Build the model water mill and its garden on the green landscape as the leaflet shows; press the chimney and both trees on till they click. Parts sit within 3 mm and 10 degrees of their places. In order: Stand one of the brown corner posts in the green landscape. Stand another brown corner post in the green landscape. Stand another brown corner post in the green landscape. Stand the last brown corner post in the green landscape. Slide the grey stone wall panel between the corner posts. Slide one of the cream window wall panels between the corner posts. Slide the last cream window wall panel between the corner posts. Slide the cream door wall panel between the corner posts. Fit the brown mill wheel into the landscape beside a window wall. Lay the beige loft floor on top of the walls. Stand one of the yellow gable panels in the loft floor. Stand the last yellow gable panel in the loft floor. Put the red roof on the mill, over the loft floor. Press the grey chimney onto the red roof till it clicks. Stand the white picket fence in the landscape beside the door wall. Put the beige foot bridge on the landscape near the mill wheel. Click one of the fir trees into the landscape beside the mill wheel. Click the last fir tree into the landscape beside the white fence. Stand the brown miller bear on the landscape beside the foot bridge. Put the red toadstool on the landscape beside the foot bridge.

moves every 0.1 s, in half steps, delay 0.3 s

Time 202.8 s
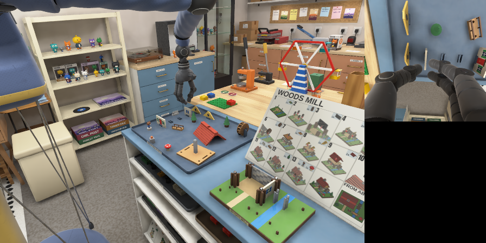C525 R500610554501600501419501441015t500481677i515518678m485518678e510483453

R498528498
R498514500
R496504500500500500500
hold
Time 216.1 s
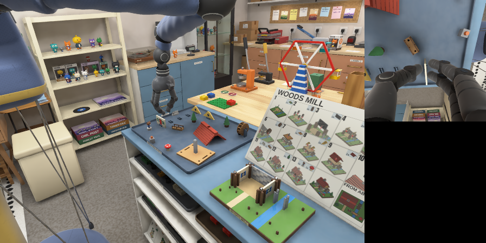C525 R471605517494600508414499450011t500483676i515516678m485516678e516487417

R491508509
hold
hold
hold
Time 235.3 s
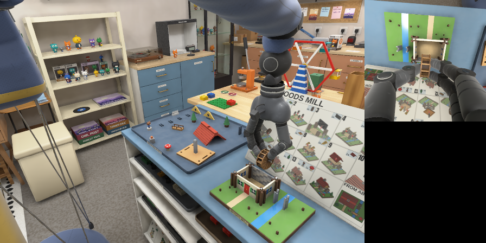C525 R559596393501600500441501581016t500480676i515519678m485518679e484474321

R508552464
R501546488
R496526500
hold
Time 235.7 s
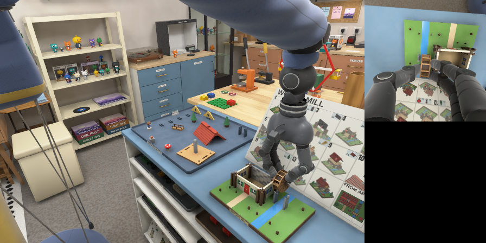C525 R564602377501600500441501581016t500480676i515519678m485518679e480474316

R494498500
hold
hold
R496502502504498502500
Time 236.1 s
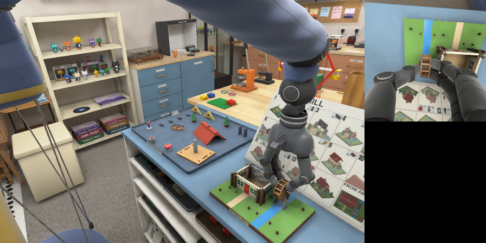C525 R564608376501600499441501581016t500480676i515519678m485518679e481475317

R496506502506494504500
R496508500
R496508500502498500500
R494508500
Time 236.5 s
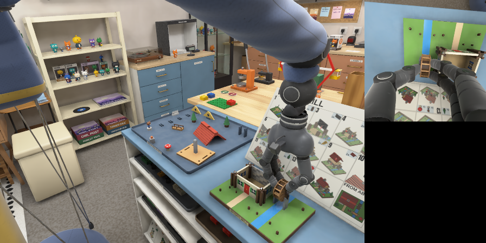C525 R564609376500600501440499580016t500480676i515519678m485518679e481475317

R494508500
R496508502
R498510502
R498510500
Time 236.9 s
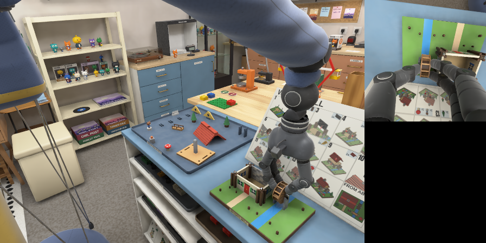C525 R564611376499600502438498579016t500480676i515519678m485518679e481475317

R496510500
R496510500
R496508500
R496496500
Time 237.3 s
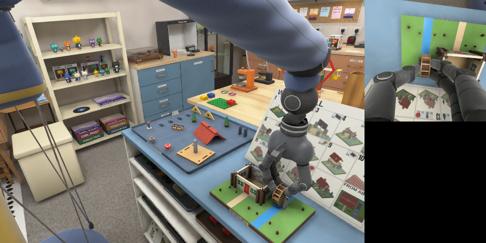C525 R564613376499600502439498579016t500480676i515519678m485518679e482475318

hold
hold
hold
hold
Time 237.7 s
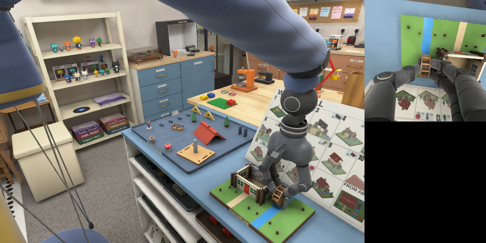C525 R564614376499600502439498579016t500480676i515519678m485518679e482476318

hold
Rt500510496i500492497m500490496
Rt500504499i500497499m500496499
Rt500499500i500501500m500501500
Rt500498500i500502500m500502500
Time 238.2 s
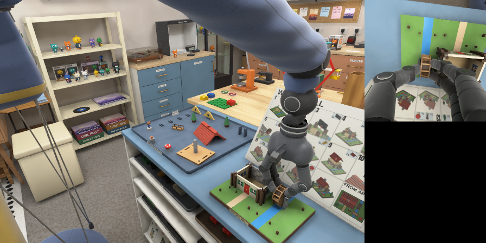C525 R564614376499600502439498579016t500480676i515519678m485518679e482475318

Rt500497500i500503500m500503500
Rt500496500i500504500m500504500
Ri500503500
Rt500499500m500504500
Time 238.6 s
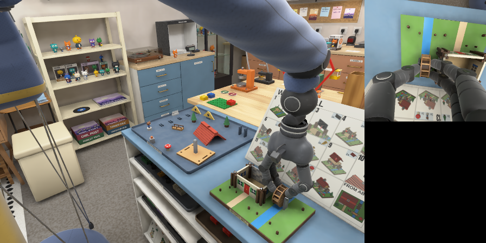C525 R564614376499600502439498579020t500478676i515521678m485520679e482475318

R496496500t500499500m500503499
R496476500m500502499
R494454504
R478440525500504500500
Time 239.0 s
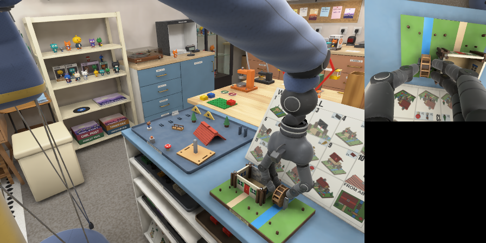C525 R564614376499600502439498579027t500475677i515524678m485524679e482475318

R461440552500506502500
R447456577500508502500
R438478590498510500500
R432492596498512500500
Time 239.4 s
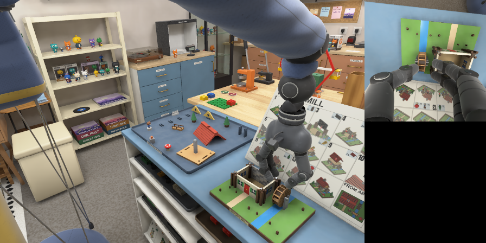C525 R563606377500600502439498579028t500474677i515524678m485525678e480474315

R430496596500514502500
R430498594500514502500
R432498594500514502500
R432500596500514502500
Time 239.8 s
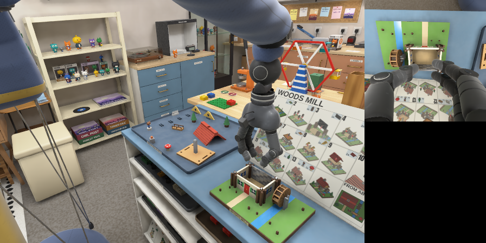C525 R549600397500600501446499584028t500474677i515524678m485525678e481474317

R430500596500514502500
R432498596500514500500e546516563
R432498596500514500500e546512567
R432498594500514500500
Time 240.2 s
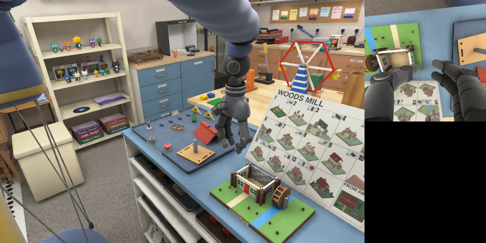C525 R537600415500600501454499589028t500474677i515524678m485525678e487476324

R430500592500512502500
R434502588500510502500
R441504580500508502500
R456510559500506500500
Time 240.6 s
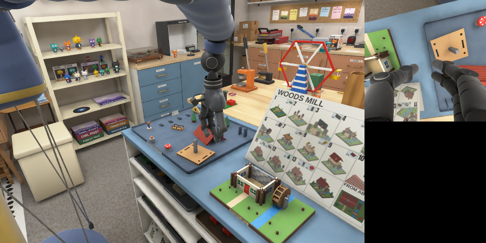C525 R523600435501600501464500593028t500474677i515524678m485525678e495478336

R471514538500504500500
R485512517m500499500
hold
hold
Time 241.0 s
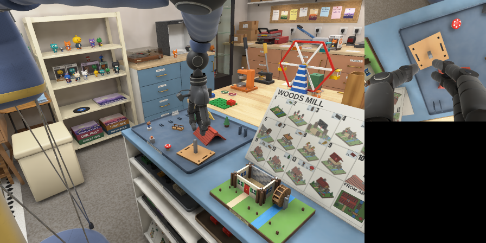C525 R511602452500600500470500595028t500474677i515524678m485525678e502482349

hold
R490516501
R486534501
R486552499e505516516
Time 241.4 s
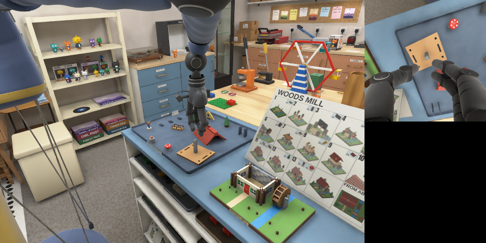C525 R510603453500600500471500596028t500474677i515524678m485524678e503483351

R490558499500502500500
R492552499
R494536500
R496516500
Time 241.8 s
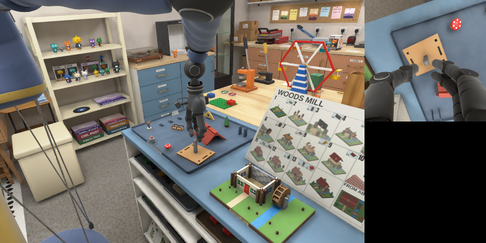C525 R508611453500600500471500596028t500474677i515524678m485524678e504485353

hold
R496500500
hold
Rt500504500i500496500m500496500
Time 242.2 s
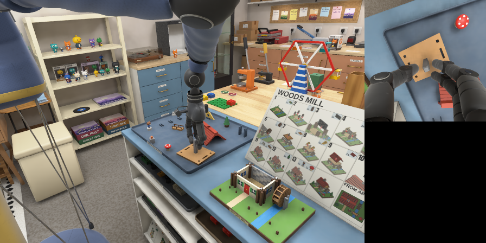C525 R508618453500600500472500596028t500474677i515524678m485524678e504488355

Rt500505500m500495500
Rt500505500i500496500
R496498500t500505500i500496500m500495500
Rt500505500i500496500m500495500
Rt500505500i500496500m500495500
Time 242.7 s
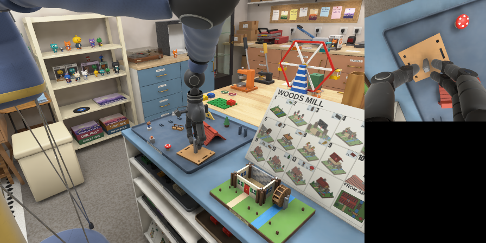C525 R508618453500600500472500596022t500477677i515522678m485522678e504488355

Rt500505500i500496500m500495500
Rt500505500i500496500m500495500
Rt500505500i500496500m500495500
Rt500502500i500499500m500495500
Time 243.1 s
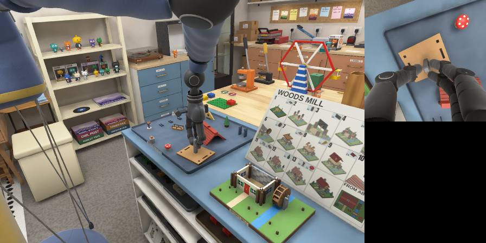C525 R508618453500600500472500596013t500482677i515518678m485517678e504488354

Rt500499500i500501500m500495500
Rt500504498i500497499m500499499
Rt500509496i500493497m500496497
Rt500514494i500489496m500493496
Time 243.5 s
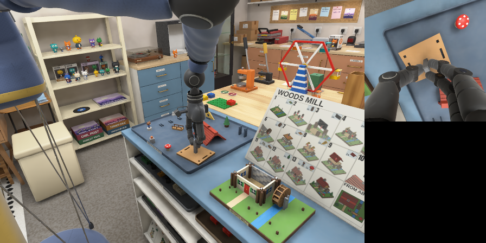C525 R508618453500600500472500596004t500487677i515515678m485511678e504488354

Ri500488496
R496494500i500488495
R496474500i500487495
R498450498
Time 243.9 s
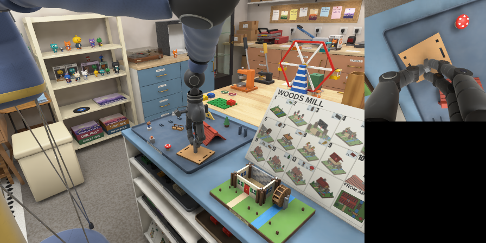C525 R508618453500600500472500596000t500489676i515515678m485506676e504488354

R507424488500502500500
R518408473500506502500
R533418450502508502500
R549438429502510502500
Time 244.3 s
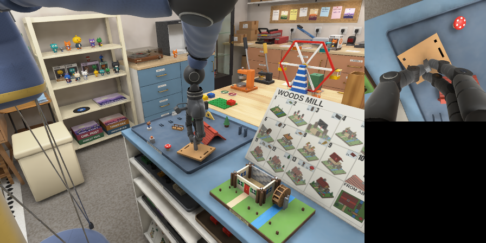C525 R508613453500600500472500596000t500490675i515515678m485504675e504486353

R560464414502510504500
R564480412502510504500
R566492410502512502500
R564496412502512502500
